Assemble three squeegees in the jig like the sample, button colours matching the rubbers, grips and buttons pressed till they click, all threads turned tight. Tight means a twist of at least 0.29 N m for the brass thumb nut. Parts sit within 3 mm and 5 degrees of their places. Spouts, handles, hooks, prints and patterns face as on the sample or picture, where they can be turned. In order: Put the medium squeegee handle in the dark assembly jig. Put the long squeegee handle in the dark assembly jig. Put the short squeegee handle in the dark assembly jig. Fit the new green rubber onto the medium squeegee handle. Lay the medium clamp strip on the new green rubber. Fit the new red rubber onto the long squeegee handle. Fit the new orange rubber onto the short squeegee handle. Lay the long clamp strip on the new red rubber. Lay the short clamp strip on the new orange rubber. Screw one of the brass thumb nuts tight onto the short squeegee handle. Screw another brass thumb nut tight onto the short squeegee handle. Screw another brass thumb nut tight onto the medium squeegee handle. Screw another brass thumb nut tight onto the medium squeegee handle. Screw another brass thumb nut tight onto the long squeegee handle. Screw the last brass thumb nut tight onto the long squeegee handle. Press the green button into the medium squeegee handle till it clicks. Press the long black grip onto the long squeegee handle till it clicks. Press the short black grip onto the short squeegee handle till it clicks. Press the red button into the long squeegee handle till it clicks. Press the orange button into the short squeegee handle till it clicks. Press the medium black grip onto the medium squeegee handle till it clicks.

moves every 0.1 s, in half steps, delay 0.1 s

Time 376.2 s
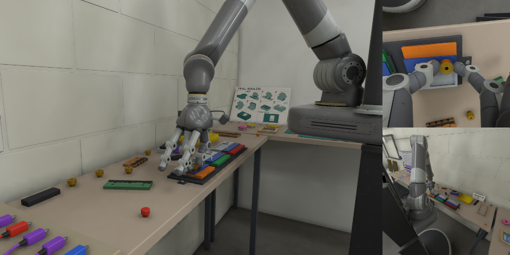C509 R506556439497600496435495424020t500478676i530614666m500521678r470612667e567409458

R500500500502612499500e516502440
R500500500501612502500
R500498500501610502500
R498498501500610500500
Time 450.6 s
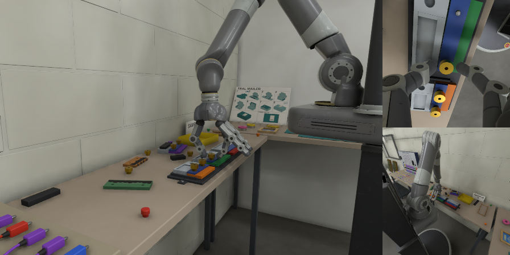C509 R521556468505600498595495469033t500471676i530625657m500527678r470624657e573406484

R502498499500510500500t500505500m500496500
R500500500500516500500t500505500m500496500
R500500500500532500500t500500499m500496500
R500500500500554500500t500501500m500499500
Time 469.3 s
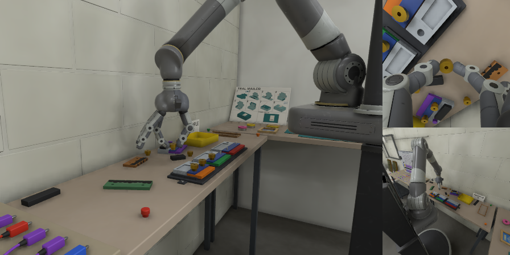C509 R489546466502600502405503470020t500477676i530610667m500521678r470611667e561413457

R553498527496418498500
R553498527496418498500
R552500526496416498500
R552500526496418498500
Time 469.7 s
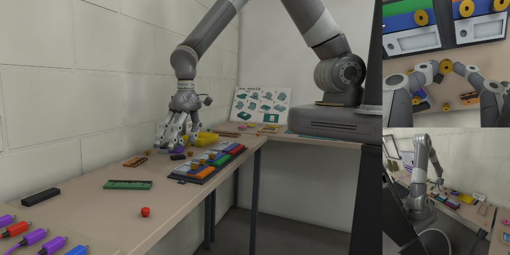C509 R501546472503600501442502419020t500477676i530611667m500521678r470611667e568408466

R553500527496418498500
R553498527495418499500
R553498527495418499500e531484526
R553500527495418499500
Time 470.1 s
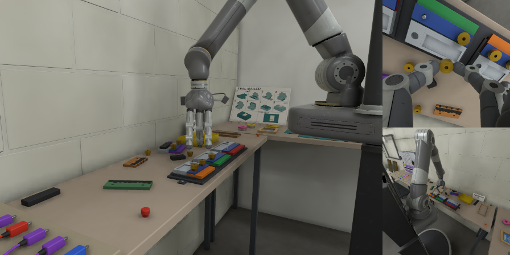C509 R511546477503600499494500400020t500477676i530611667m500521678r470611667e575404475

R552500526496416500500
R552500526496418500500
R549500525496424500500
R542504522496432500500
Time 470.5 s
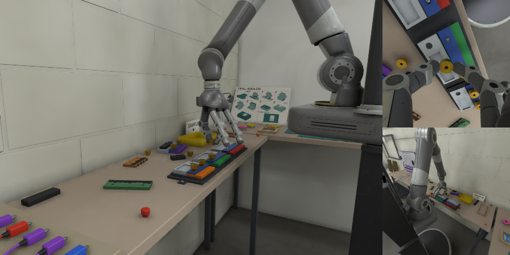C509 R523546483504600498555496417020t500477676i530611667m500521678r470611667e583400480

R532510516497448499500
R522514510497466499500
R512518505499482498500
R504520502
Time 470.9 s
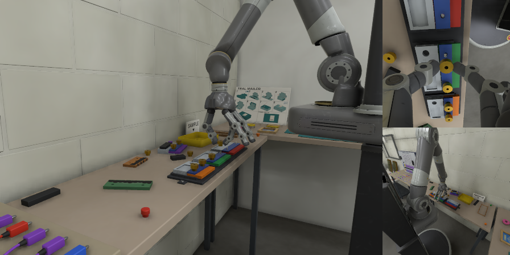C509 R530548487505600497585495447020t500477676i530611667m500521678r470611667e586400484

R500514500
hold
hold
hold
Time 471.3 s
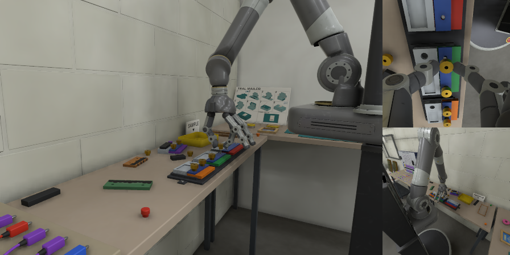C509 R531551487505600498585494448020t500477676i530611667m500521678r470611667e584401485

R500504500
R499508503
R499508503
R500508500
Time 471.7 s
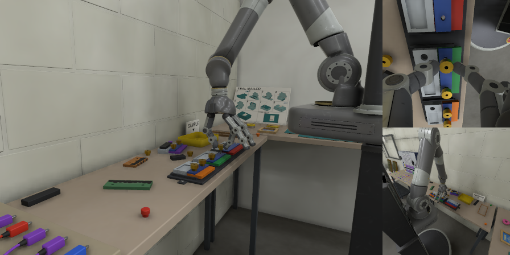C509 R531552487505600498585494448020t500477676i530611667m500521678r470611667e583401485

R500508500
R500508500
R500508500
R500506500
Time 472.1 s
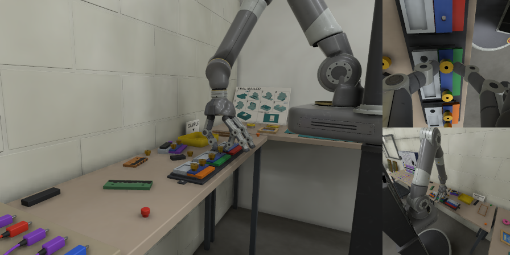C509 R531554487505600498585494448020t500477676i530611667m500521678r470611667e581402486

R500504500
hold
hold
hold
R500500500500522500500
